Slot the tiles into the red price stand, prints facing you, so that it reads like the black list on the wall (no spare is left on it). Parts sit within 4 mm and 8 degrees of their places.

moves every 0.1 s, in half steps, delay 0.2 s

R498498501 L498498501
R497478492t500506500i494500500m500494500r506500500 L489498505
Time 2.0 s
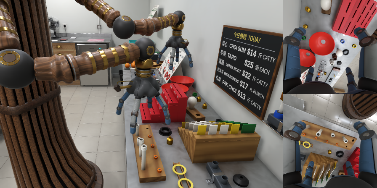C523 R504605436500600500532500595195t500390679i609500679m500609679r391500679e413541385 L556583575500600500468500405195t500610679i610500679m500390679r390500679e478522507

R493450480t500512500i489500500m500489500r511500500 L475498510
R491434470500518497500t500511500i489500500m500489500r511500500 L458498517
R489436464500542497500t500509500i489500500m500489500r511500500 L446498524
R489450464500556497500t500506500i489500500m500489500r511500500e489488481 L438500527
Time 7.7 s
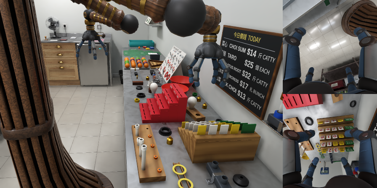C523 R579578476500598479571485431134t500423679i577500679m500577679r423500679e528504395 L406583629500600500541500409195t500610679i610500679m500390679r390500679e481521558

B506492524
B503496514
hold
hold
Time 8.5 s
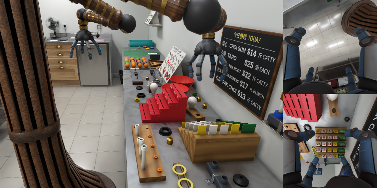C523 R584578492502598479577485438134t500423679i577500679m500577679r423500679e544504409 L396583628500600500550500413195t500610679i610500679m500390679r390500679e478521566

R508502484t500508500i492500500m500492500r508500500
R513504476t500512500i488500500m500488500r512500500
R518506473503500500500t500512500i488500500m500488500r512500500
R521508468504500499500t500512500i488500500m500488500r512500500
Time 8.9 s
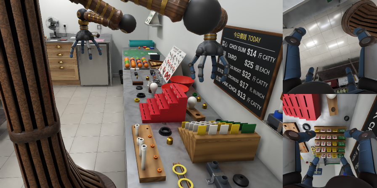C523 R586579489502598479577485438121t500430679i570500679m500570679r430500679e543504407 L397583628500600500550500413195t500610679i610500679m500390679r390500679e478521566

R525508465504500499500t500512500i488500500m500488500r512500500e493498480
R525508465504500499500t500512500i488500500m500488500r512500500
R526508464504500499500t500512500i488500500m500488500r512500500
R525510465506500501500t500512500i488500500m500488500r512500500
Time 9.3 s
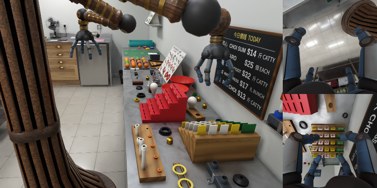C523 R591581482502598482578487438095t500443679i558500679m500558679r442500679e542505403 L397583628500600500550500413195t500610679i610500679m500390679r390500679e478521566

R523510464506502501500t500512500i488500500m500488500r512500500
R522512465504500499500t500512500i488500500m500488500r512500500e494500485
R522514465504500499500t500512500i488500500m500488500r512500500
R523514467504500499500t500512500i488500500m500488500r512500500
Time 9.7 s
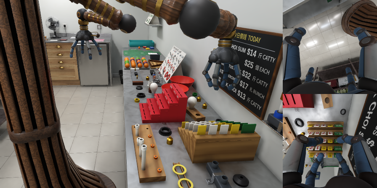C523 R597584475501599486577491437066t500458679i544500679m500544679r456500679e539506398 L397583628500600500550500413195t500610679i610500679m500390679r390500679e478521566

R524516468506500498500t500505500i489500500m500489500r511500500
R521518468506500498500t500504500i495500500m500495500r505500500
R520520469504500499500i498500499m500498499r502500499
R519524472504500499500t500508497i492500496m500492496r508500496
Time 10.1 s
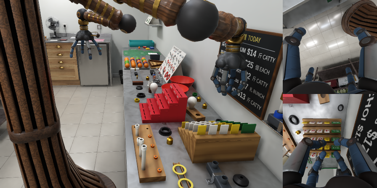C523 R603588467501600490577493437041t500470679i530500679m500530679r470500679e537507394 L397583628500600500550500413195t500610679i610500679m500390679r390500679e478521566

R518528473506500501500t500501500i498500500m500498500r502500500e497506500
R516530474506500501500t500504498i493500498m500493498r507500498
R515532477504502499500t500507496i488500494m500488494r512500494
R512534482504502499500t500498501i502500501m500502501r498500501
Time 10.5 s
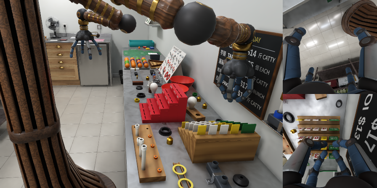C523 R609595460500600495577497437032t500474678i526500678m500526678r474500678e535510391 L397583628500600500550500413195t500610679i610500679m500390679r390500679e478521566

R508536484504500499500
R508538487506500498500
R505540489
R503534493502500499500
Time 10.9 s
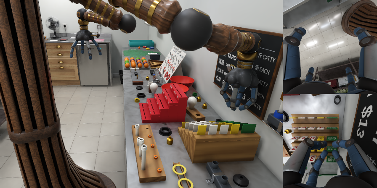C523 R612602457499600498577499436032t500474678i525500678m500525678r475500678e533513392 L397583628500600500550500413195t500610679i610500679m500390679r390500679e478521566

R498528497502500499500e502510513
R497522500e502506510
R497516500
hold
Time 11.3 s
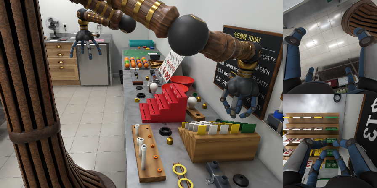C523 R613611455500600500577500436035t500473679i527500678m500527678r473500678e532517393 L397583628500600500550500413195t500610679i610500679m500390679r390500679e478521566

hold
hold
R498498501
R498500501t500503500i498500500m500498500r502500500
R497514502t500505500i496500500m500496500r504500500
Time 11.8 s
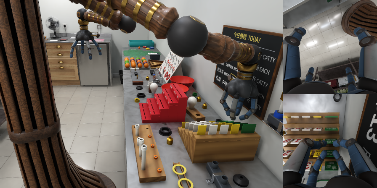C523 R612612455500600500577500436035t500473679i527500678m500527678r473500678e531518393 L397583628500600500550500413195t500610679i610500679m500390679r390500679e478521566

R494530502
R494540502t500505500i496500500m500496500r504500500
R496544501t500505500i496500500m500496500r504500500
R497536500t500505500i496500500m500496500r504500500
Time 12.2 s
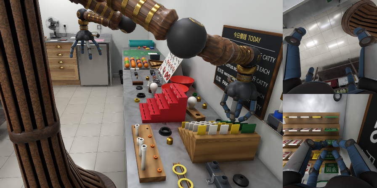C523 R612617456500600500577500436027t500477679i524500679m500524679r476500679e531521395 L397583628500600500550500413195t500610679i610500679m500390679r390500679e478521566

R496524501t500505500i495500500m500495500r505500500e504506517
R496512501t500505500i495500500m500495500r505500500
R498504501t500505500i495500500m500495500r505500500
Rt500505500i495500500m500495500r505500500
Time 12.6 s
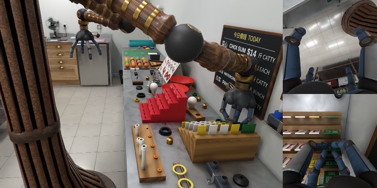C523 R612624456500600500577500436018t500483679i520500679m500520679r480500679e530523397 L397583628500600500550500413195t500610679i610500679m500390679r390500679e478521566

Ri495500500m500495500r505500500
Rt500500499i495500500m500500499r500500499
R496496501t500499499i494500500m500500499r500500499
R496494501t500505498i496500497m500494497r506499497
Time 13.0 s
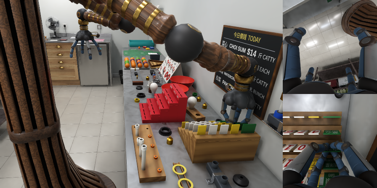C523 R612625456500600500577500436009t500487680i515500679m500516680r484500680e531523398 L397583628500600500550500413195t500610679i610500679m500390679r390500679e478521566

R497490500t500510496i490500494m501487494r514499494
R497480500t500514493i484500489m501481490r520499490
R496470501t500513492i482500488m501481489r519499489
R497452502
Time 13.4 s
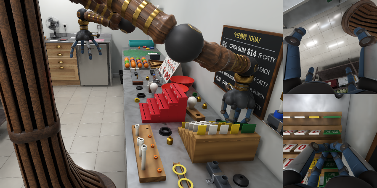C523 R612624456500600500577500436006t500488679i512500679m499514679r486501679e530522397 L397583628500600500550500413195t500610679i610500679m500390679r390500679e478521566

R496434501500498500500i483500489m502483490e511472488
R491418504500496500500i484500490e511464480
R479412515501492502500e509464481
R450418537501482502500e505472482
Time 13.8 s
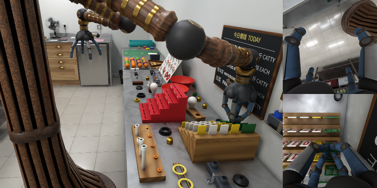C523 R612612456501600500577499437004t500489678i512500678m499513678r487502678e531517392 L397583628500600500550500413195t500610679i610500679m500390679r390500679e478521566

R424430559500470500500e505478487
R409446572498462501500e505484494
R401460578500458503500e506494505
R398472581501458502500t500513493r517497490e509498513
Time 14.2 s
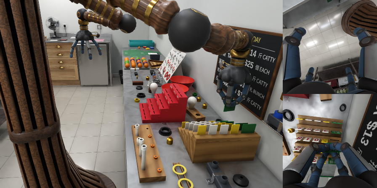C523 R603597463501600500585499448004t500489678i512500678m499513678r487502678e531513387 L397583628500600500550500413195t500610679i610500679m500390679r390500679e478521566

R397482583501458502500e512498521
R396488581500456503500e516500530
R396490581500456503500e519502538
R394496582500456503500i485501491m503483490r518496489e521506544
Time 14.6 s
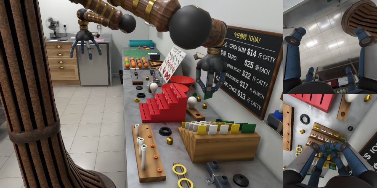C523 R581591480501600500597499477004t500489679i512500678m499513678r487501679e532511388 L397583628500600500550500413195t500610679i610500679m500390679r390500679e478521566

R394500582501456502500e522506553
R394504582501458502500e523508560
R397508583501458502500e523510567
R397514580501458502500e521514575
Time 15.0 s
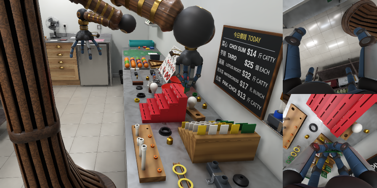C523 R559590498501600500599499510004t500489679i512500678m499513678r487501678e536512396 L397583628500600500550500413195t500610679i610500679m500390679r390500679e478521566

R397516580500456500500e520516581
R399522579500458500500t501513492m504483490r518495489e516518589
R401528578501460502500e511518592
R401540575501460502500e504522593
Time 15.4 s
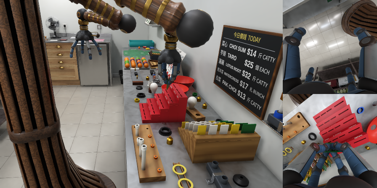C523 R537593515501600500591500542004t500489679i512500678m499513678r487501678e540514412 L397583628500600500550500413195t500610679i610500679m500390679r390500679e478521566

R406550571501460502500e498528594
R417562563500466500500e491532585
R431572551502472499500e484536570
R458574530503482500500e481532543
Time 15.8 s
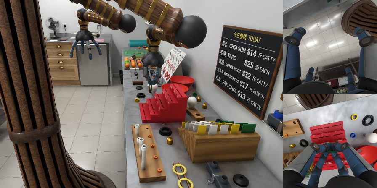C523 R516602532500600499574500568004t500489679i512500678m499513678r487501678e542519432 L397583628500600500550500413195t500610679i610500679m500390679r390500679e478521566

R479566512503492500500
R494548502t501514491i486501491
R500532497
R500514497
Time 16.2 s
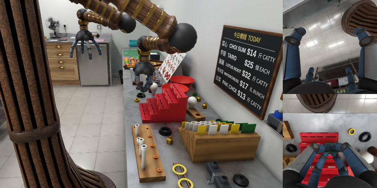C523 R505618540500600499563500578004t500489679i512500678m499513678r487501678e538526444 L396583628500600500550500413195t500610679i610500679m500390679r390500679e478521566

hold
R499498498
hold
Rt501514492m505484491r517494490
hold
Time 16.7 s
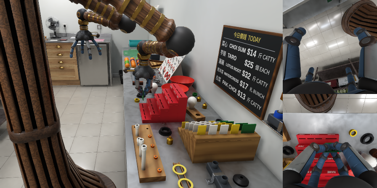C523 R505622540500600500563500578004t500489678i512500678m499513678r487501678e537528443 L397583628500600500550500413195t500610679i610500679m500390679r390500679e478521566

R500500497t501514492
Rt501514492i486502492
R499498496t501514492
Rt501514491
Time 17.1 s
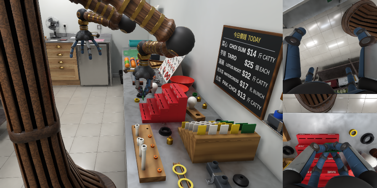C523 R506622540500600500563500578004t500489679i512499678m500513678r487501678e537528443 L397583628500600500550500413195t500610679i610500679m500390679r390500679e478521566

R499498498t501514491
Rt501514491
R497510500500502500500t502514492r517493490
R497528500499506498500t502514492
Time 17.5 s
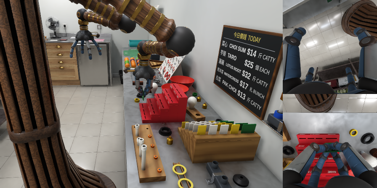C523 R506622540500600500563500578004t500489678i512500678m500513678r487501678e537528443 L397583628500600500550500413195t500610679i610500679m500390679r390500679e478521566

R499538498499508498500t502514492
R499538498t502515491e490514510
R499534498t502515491e494508509
R496526498t502515491
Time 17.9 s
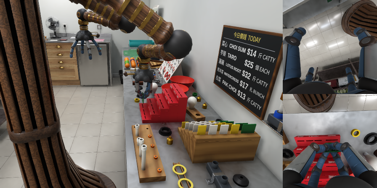C523 R506628540501600499566500575004t500489679i512499678m500513678r487501678e535531443 L397583628500600500550500413195t500610679i610500679m500390679r390500679e478521566

R499520498t502515491
R499516498500500500500t502515491r516493490
R499516498t502515491
R497518500t502515491
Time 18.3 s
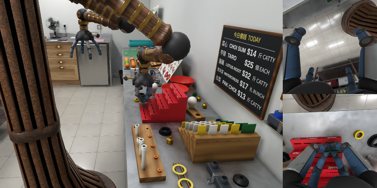C523 R506634540501600500566500575004t500489679i512499678m500513678r487501678e533533444 L397583628500600500550500413195t500610679i610500679m500390679r390500679e478521566

R497514500t502515491r516492490
Rt502515491
R498500497t502515491
Rt502515491
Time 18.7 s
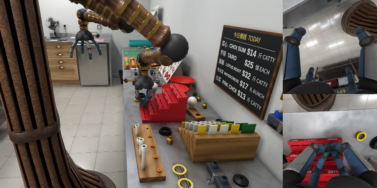C523 R506638540500600499566500575004t500489679i512499678m500513678r487501678e532535445 L397583628500600500550500413195t500610679i610500679m500390679r390500679e478521566

Rt502515491
R499500498t501508496i493501497m503492496r508496496
Rt500499500i499500500m500499500r501500500
R499500498i501500500m500501500r499500500
Rt500499499i502500499m500501499r498500499
Rt500498499i502501499m501502499r498499499
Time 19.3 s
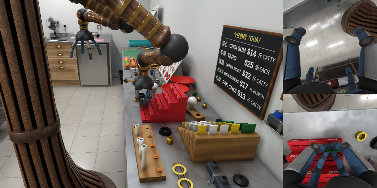C523 R506638540501600499566500575006t500488679i513499679m499513679r486501679e532535445 L397583628500600500550500413195t500610679i610500679m500390679r390500679e478521566

R499498498t500498500i503501500m501503500r497499500
R499490498t500490500i509501500m501510500r491498500
R499476498t500485500i514501500m501517500r486498500
R500454497t500488500i511500500m500512500r490499500
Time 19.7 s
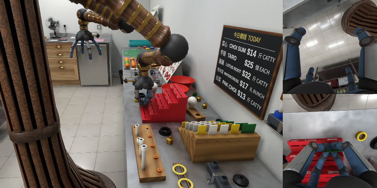C523 R506638540501600499566500575010t500486679i515499678m499516678r484502678e532535445 L397583628500600500550500413195t500610679i610500679m500390679r390500679e478521566

R501428492500504500500t500494500m500506501e520470491
R516412474500512500500i502500501m500500501e527462469
R536408447500522500500e524464437
R551416423500532500500e515468411
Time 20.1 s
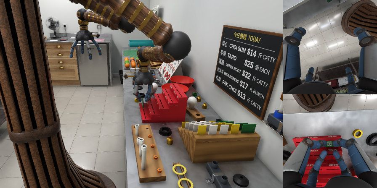C523 R506628539501600500567500574038t500472679i527500678m500529678r473500678e535531443 L397583628500600500550500413195t500610679i610500679m500390679r390500679e478521566

R562428407498540501500e505470396
R567444401498544501500e495476389
R569454397498544501500e485478388
R573462395498546501500e478480389
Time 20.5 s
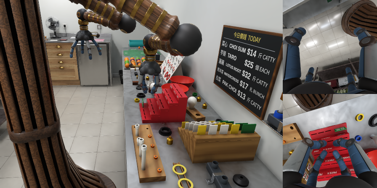C523 R516610524501600500582499557037t500472679i528500679m500528679r472500678e538524424 L397583628500600500550500413195t500610679i610500679m500390679r390500679e478521566

R573468395500546500500e469482394
R573474395499546498500e464484401
R573478395497546500500e461484410
R571484396498546501500e457486418
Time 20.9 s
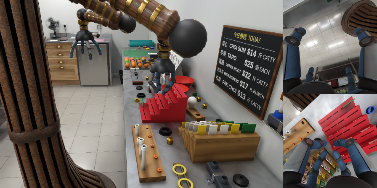C523 R533602502500600500597500526036t500472679i528500679m500528679r472500678e533520398 L397583628500600500550500413195t500610679i610500679m500390679r390500679e478522566

R573486395500546500500e454486425
R573490395499548498500e456488433
R573494395499548498500e458492444
R573498395499546498500e459496453
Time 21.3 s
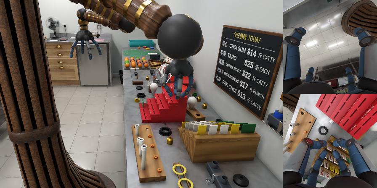C523 R551598475500600500599500486036t500472679i528500679m500528679r472500678e520516374 L397583628500600500550500413195t500610679i610500679m500390679r390500679e478521566

R571504396499546498500e462500460
R566512402499544498500e468504471
R557520414499538498500e476506483
R543526436499528498500
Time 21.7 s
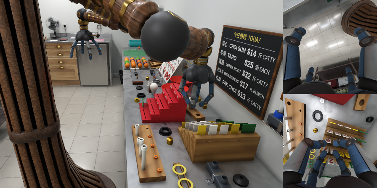C523 R566598455500600500590500456036t500472679i528500679m500528679r472500678e512515366 L397583628500600500550500413195t500610679i610500679m500390679r390500679e478521566

R527528462499516498500
R511522485499508498500
R500510497
hold
